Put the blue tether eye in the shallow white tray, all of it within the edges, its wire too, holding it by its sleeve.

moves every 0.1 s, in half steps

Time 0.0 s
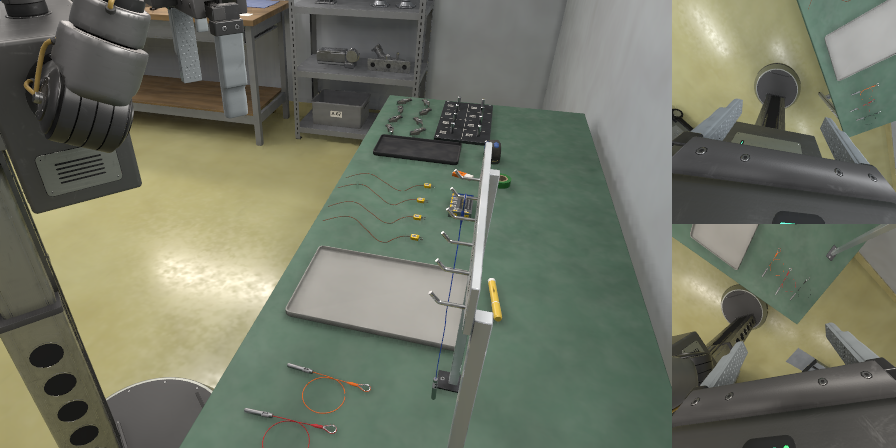C534 R468540375500600500555500416110e449476439 L428551507500600500555500416110e372474548

R500500500500500500487
R500500502497498507500
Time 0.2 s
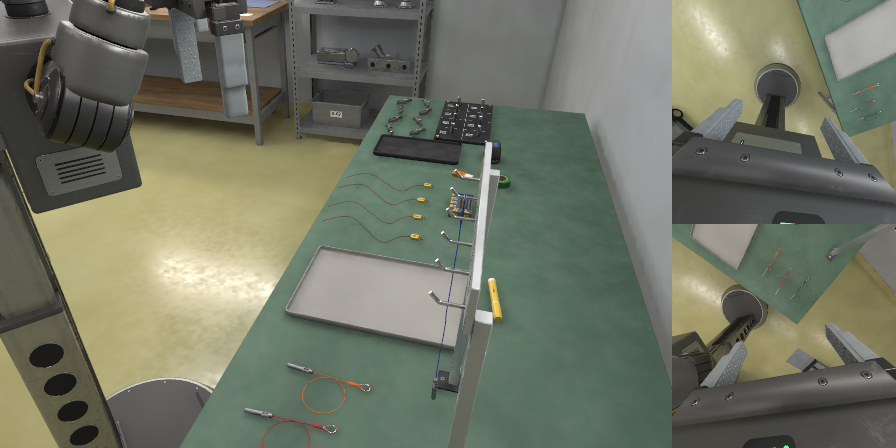C534 R468540375500600500555500416103e449476439 L428551507500600500555500416110e372474548

R498502502495494515475e506506513
R501504506489490530500
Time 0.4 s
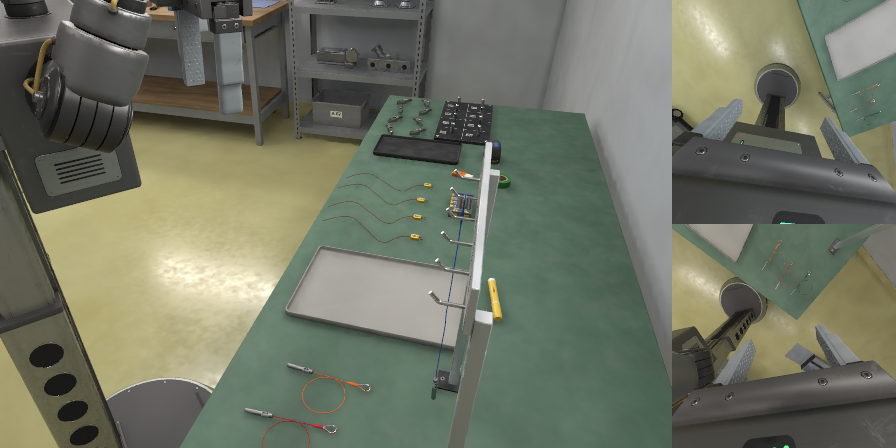C534 R468541375495600498556501417085e450477440 L428551507500600500555500416110e372474548

R501504508486486543487
R504502509483482552500
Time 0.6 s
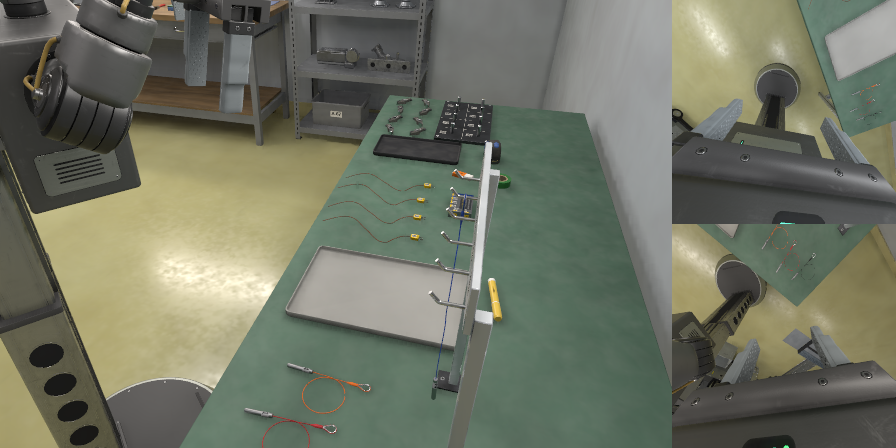C534 R468541376481598493559506420072e455480444 L428551507500600500555500416110e372474548

R506502509482480554487
R506502509482482554500
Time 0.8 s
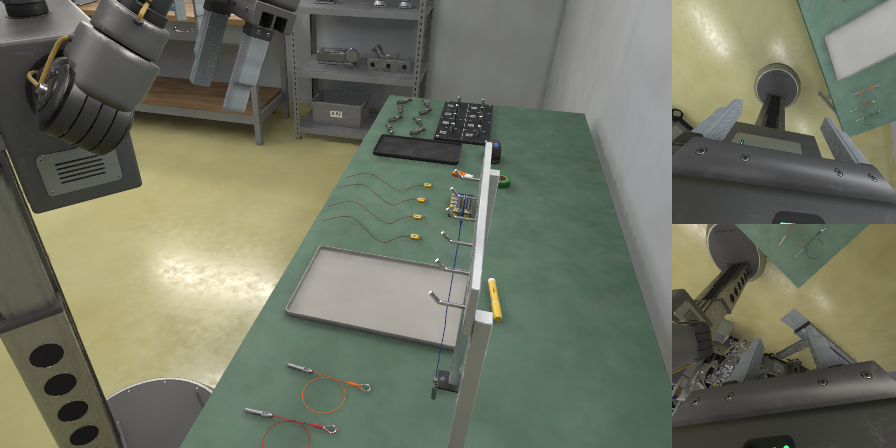C534 R469541377460590483564514424059e464487449 L428552507500600500555500416110e372474548

R504500509484482554488
R506498509483482552500
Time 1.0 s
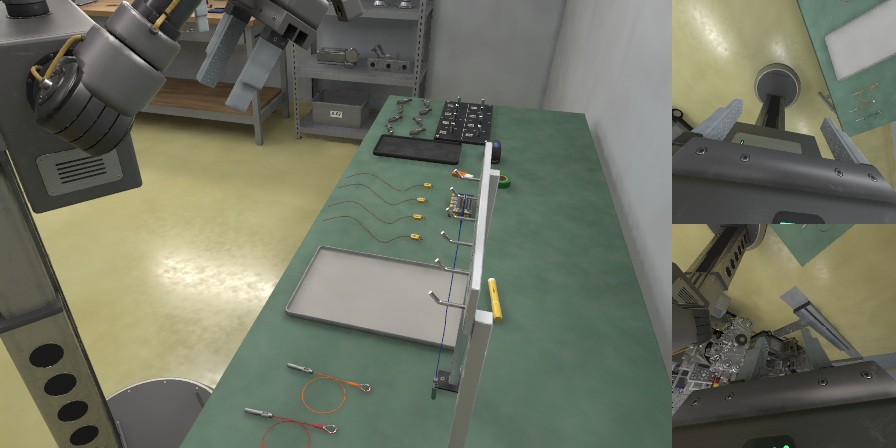C534 R469541378445580475565522427047e472496454 L429552507500600500555500416110e372474548

R508498511483484552487
R512498512484484554500
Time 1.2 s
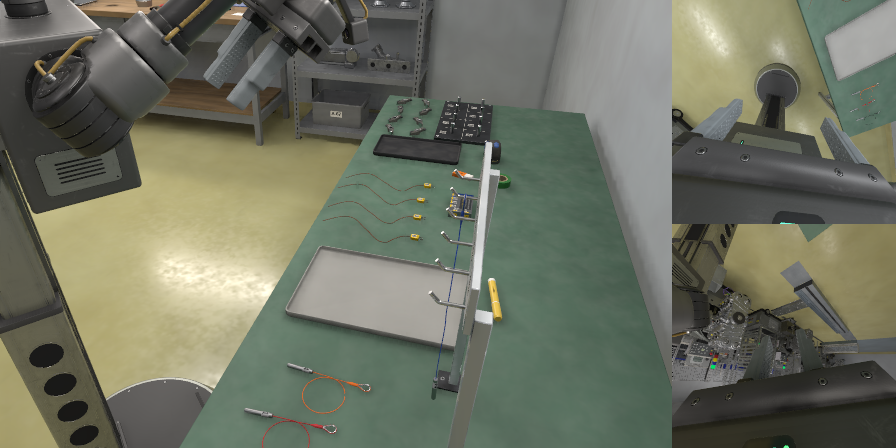C534 R470541379433567467564530429034e480508459 L428551507500600500555500416110e372474548

R515498514484484554500
R517500513484484554500
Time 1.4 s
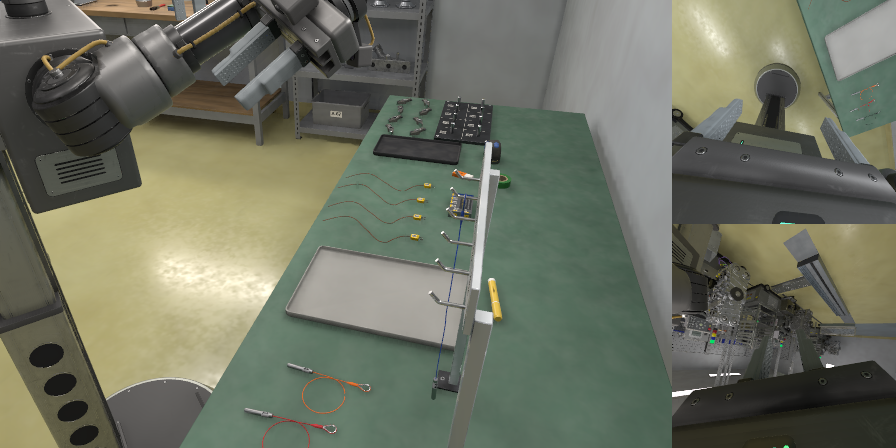C534 R472541381424551460562538431034e486522464 L428552507500600500555500416110e372474548

R521500514484484554500
R523500514486484554500
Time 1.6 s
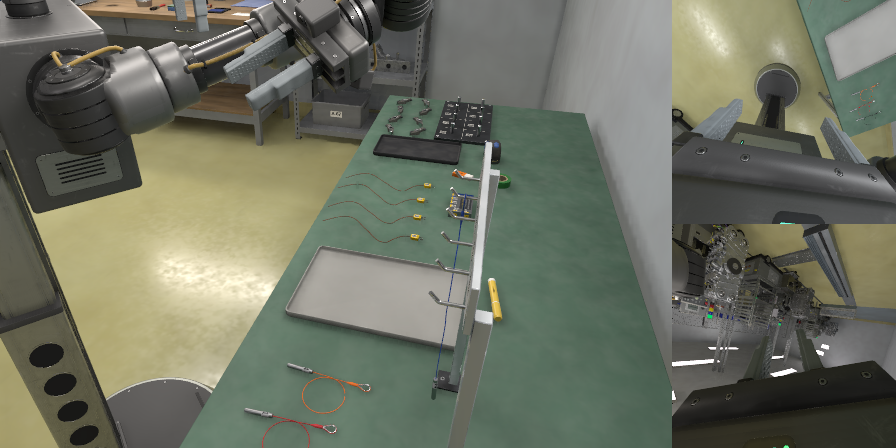C534 R474541382418534453558546432034e492540467 L429552507500600500555500416110e372474548

R523500514486484554500
R525502516484486556500
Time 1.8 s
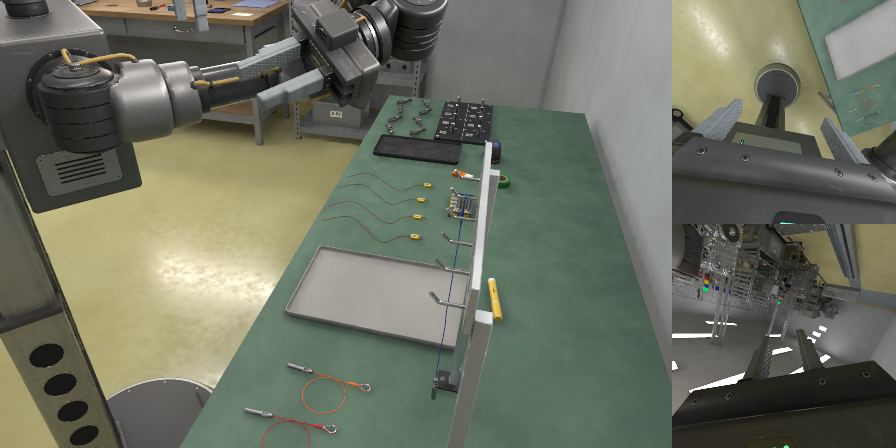C534 R476541384417516447552553433034e494558467 L428552507500600500555500416110e372474548

R529504515484486556500
R531506515486486554500
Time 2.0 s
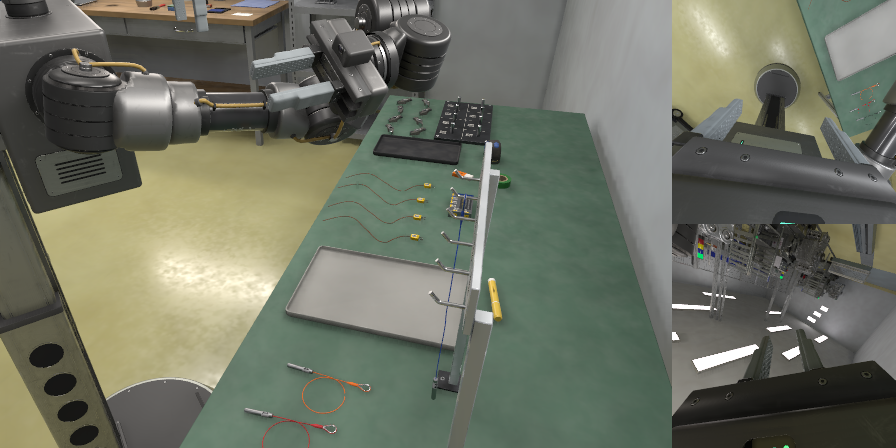C534 R480541385418496443545559432034e494578464 L428552507500600500555500416110e372474548

R533508514486486554500
R535510512484486556500
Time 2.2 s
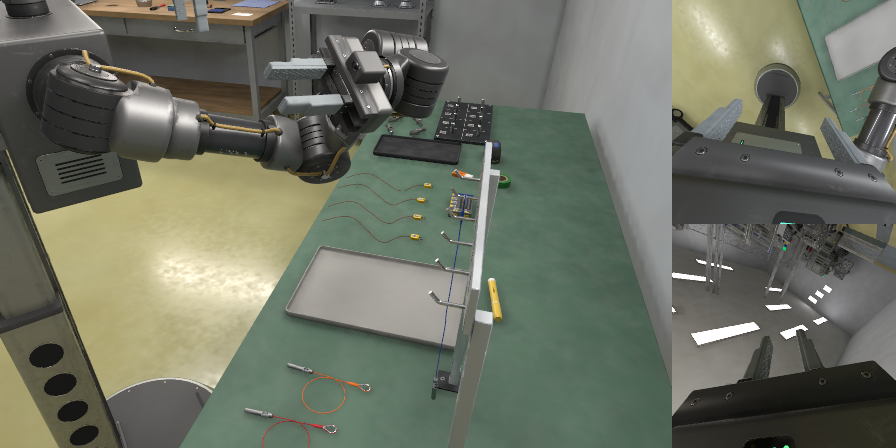C534 R482542386422483440539562432034e491595460 L429552507500600500555500416110e372474548

R536510510484488556500
R538514507484488554500
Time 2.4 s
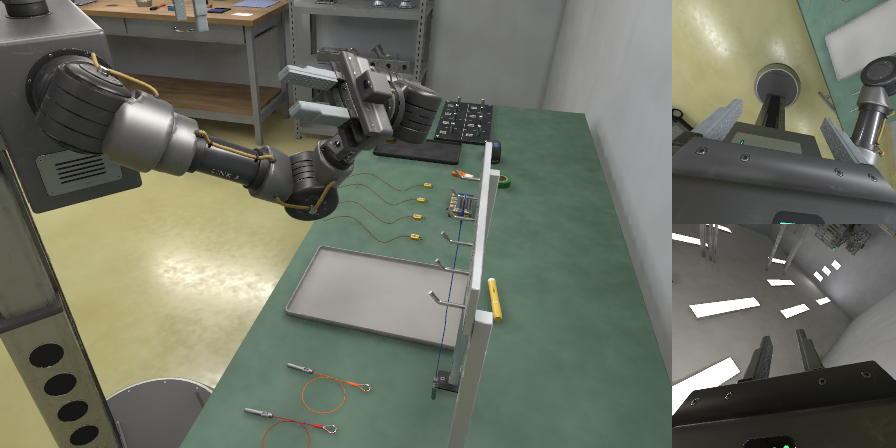C534 R487543388432461438527565429034e486610453 L428551507500600500555500416110e372474548

R542516504484488554500
R543518502484488554500
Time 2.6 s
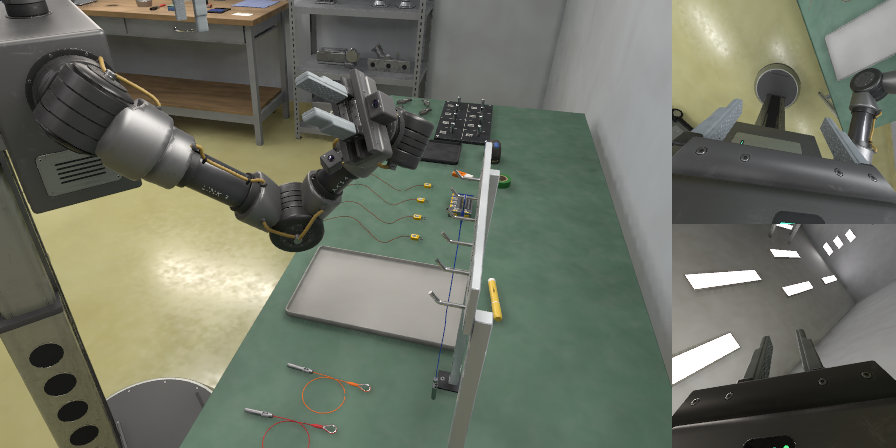C534 R491545388444445438518566427034e480622446 L428552507500600500555500416110e372474548

R545520502484490556500e431592413
R547522501484490556500e429582412
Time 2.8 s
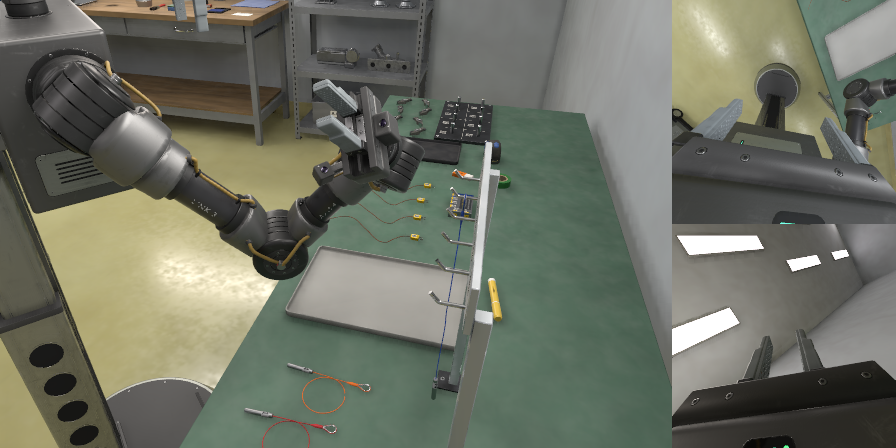C534 R496547388458432440507564423034e473631438 L428552507500600500555500416110e372474548

R547526499484490556500e425570414
R547528499486488554500e424560419
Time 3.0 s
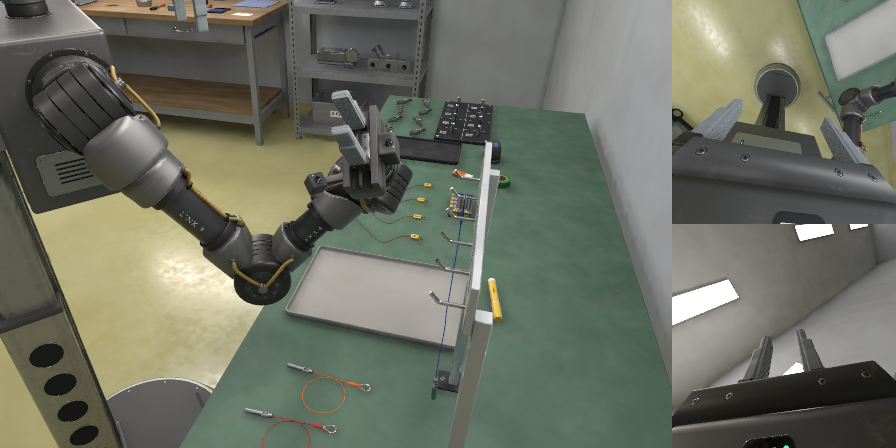C534 R501550388475422442498560420034e465639429 L428551507500600500555500416110e372474548

R545530500486488554500e424550419
R545532500486490556500e423542423
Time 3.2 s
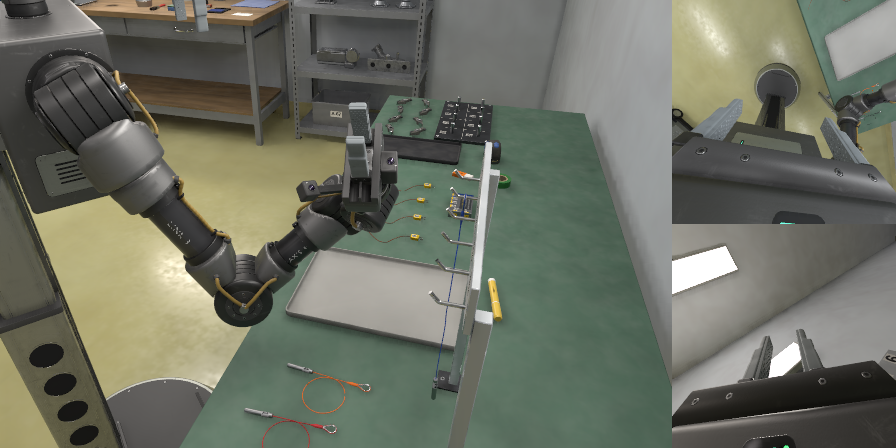C534 R506553388492417445490555417034e458644421 L428552507500600500555500416110e372474548

R545534500484490556500
R543538500484490556500
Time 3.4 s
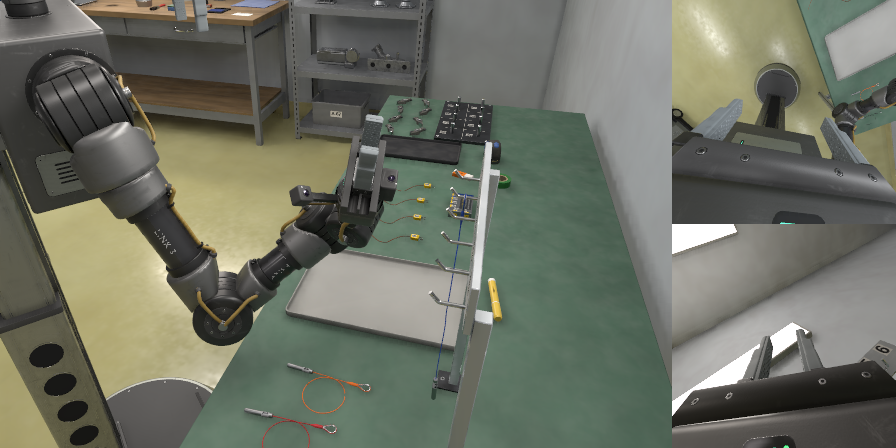C534 R510557388511414450483548414034e450648413 L428551507500600500555500416110e372474548

R543542500486488556500
R541546501486490556500
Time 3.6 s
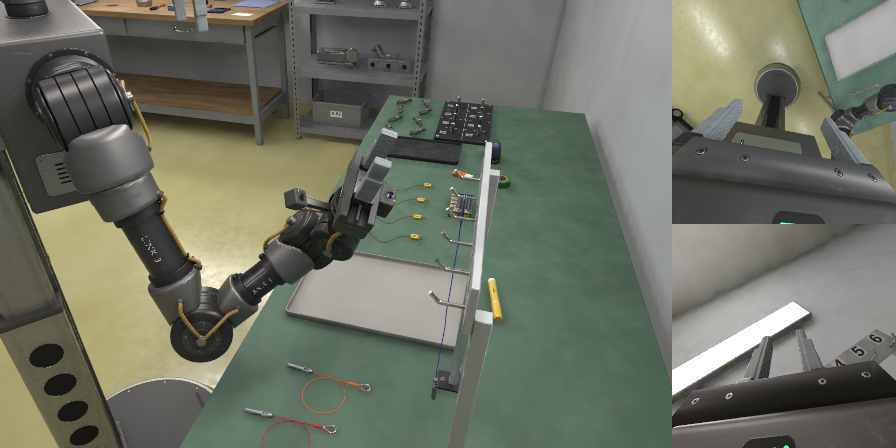C534 R514560388525415454479542412034e442650406 L428552507500600500555500416110e372474548

R539548503488490555500
R535552504488490557500
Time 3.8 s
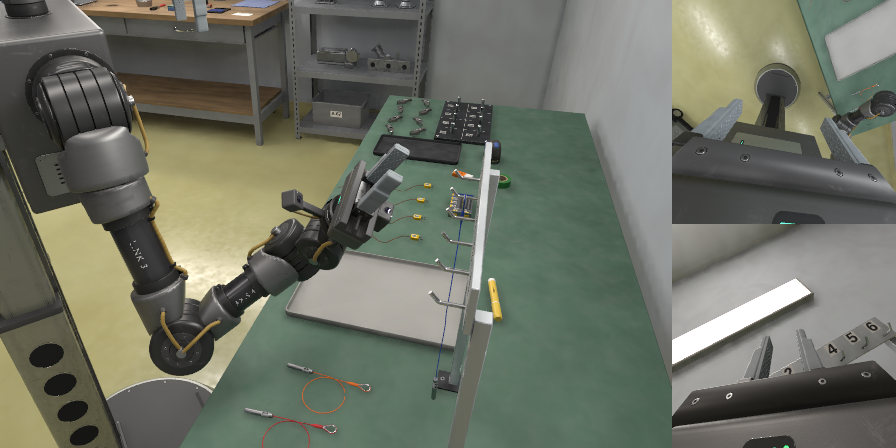C534 R519566388547421460474531409034e435650400 L428552507500600500555500416110e372474548

R533556504488490557500
R531560504488490557500
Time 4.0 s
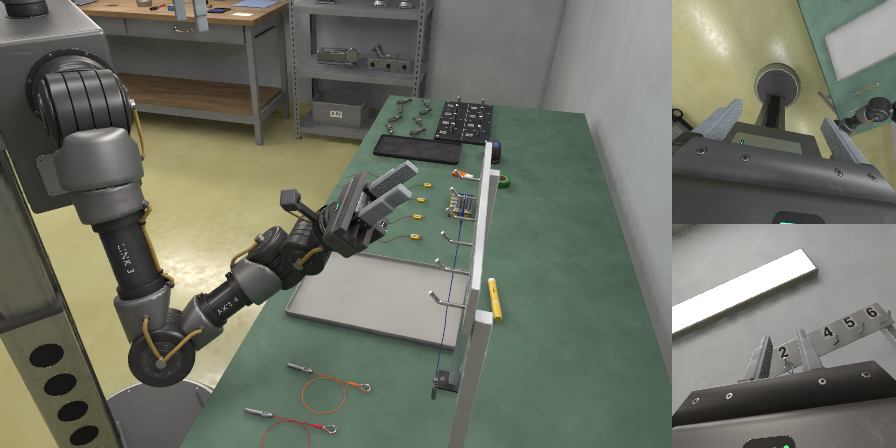C534 R522572389563431465472521407034e429650394 L428552507500600500555500416110e372474548

R530560507488492557500
R528558507490492555500
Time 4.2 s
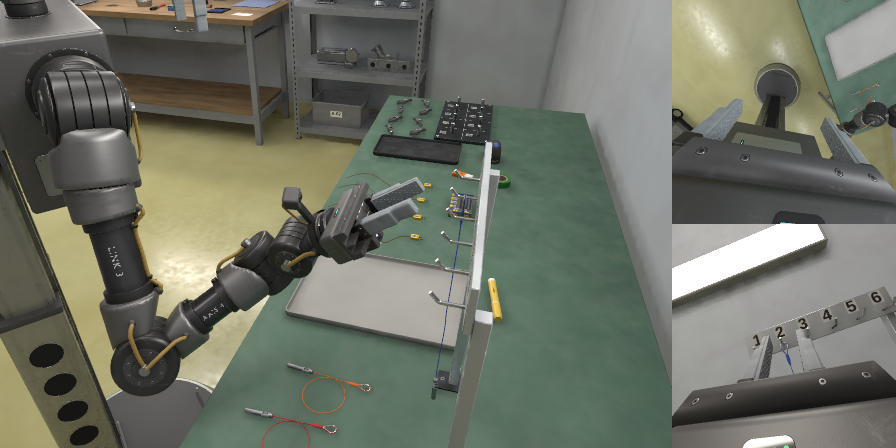C534 R525578389576443469471512405034e425649389 L428551507500600500555500416110e372474548

R526556507491492552500e482486457
R521546506494494542500e491486465
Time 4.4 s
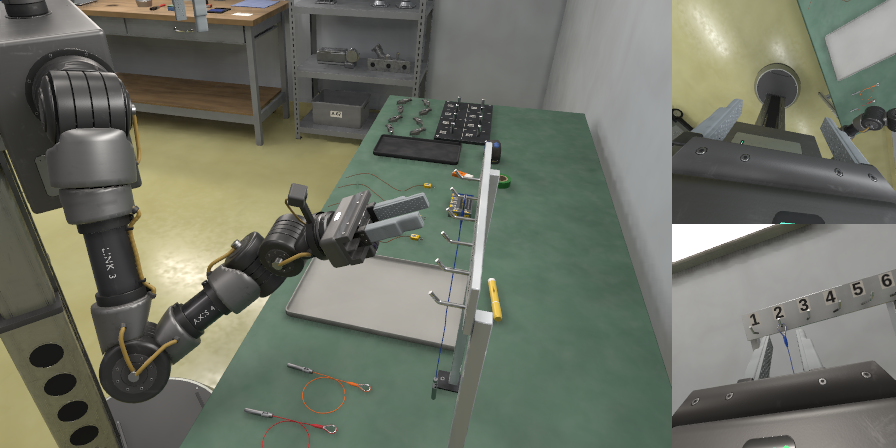C534 R528584390586457473472504404034e422648384 L428552507500600500555500416110e372474548

R515532505495496529500e498490478
R507518503497498515500e500496490
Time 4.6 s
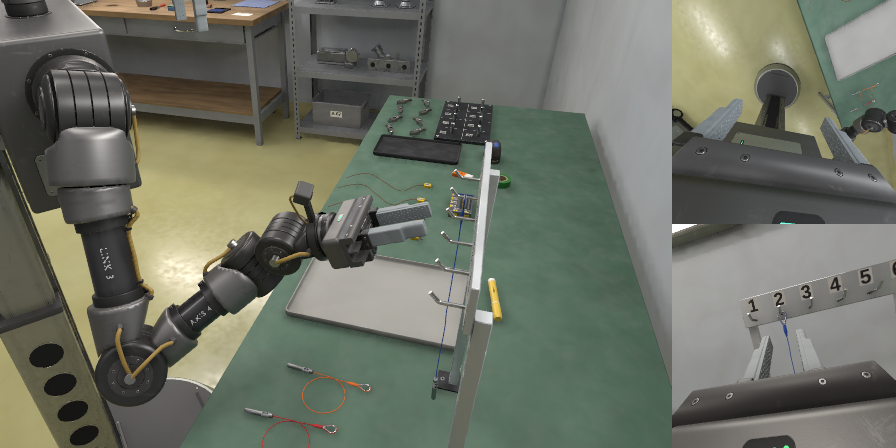C534 R529587390590464474473501404034e422647382 L428551507500600500555500416110e372474548

R502506502499500506500e501498496
Re502500500
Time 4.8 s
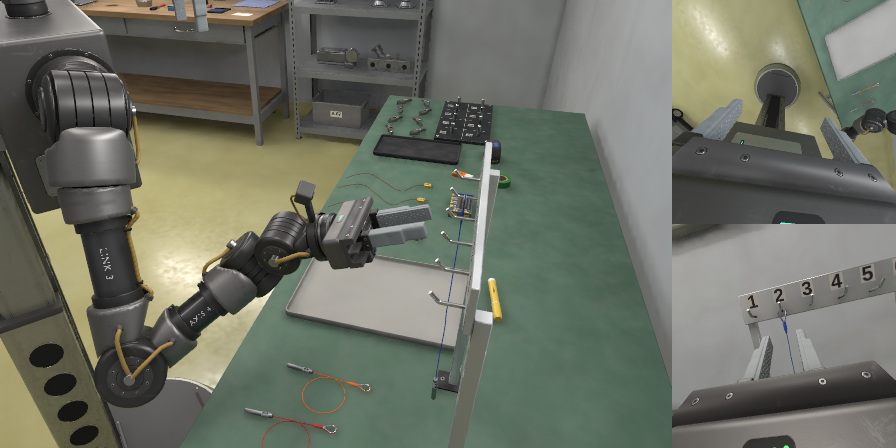C534 R529587390590465474473500404034e422647381 L428552507500600500555500416110e372474548

hold
hold
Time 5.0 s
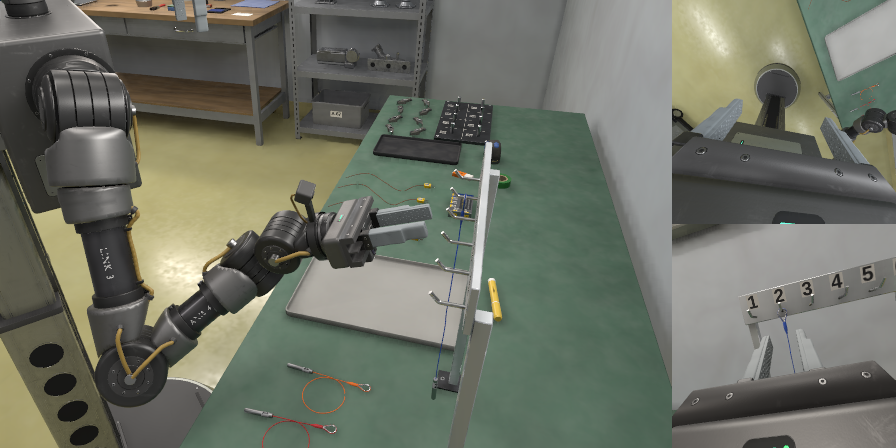C534 R529587390590465474473500404034e422647381 L428552507500600500555500416110e372474548

R511496494
R524492489500500500494
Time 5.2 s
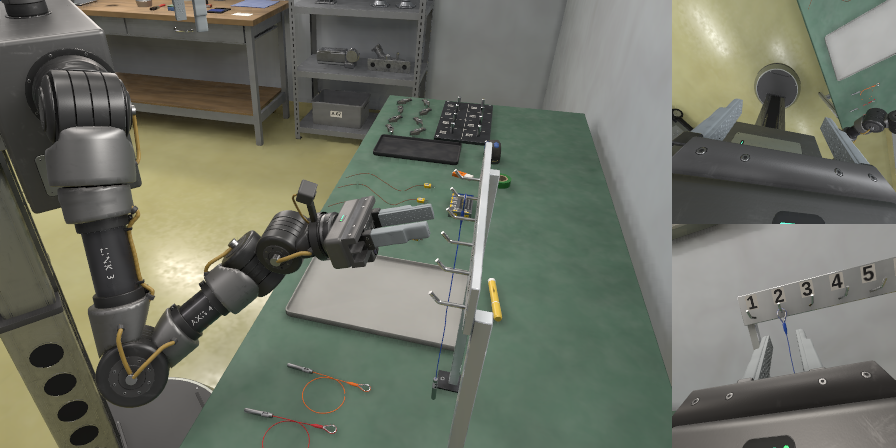C534 R530586390590465474472500404034e423647381 L428552507500600500555500416110e372474548

R534490488
R538490487500500500487
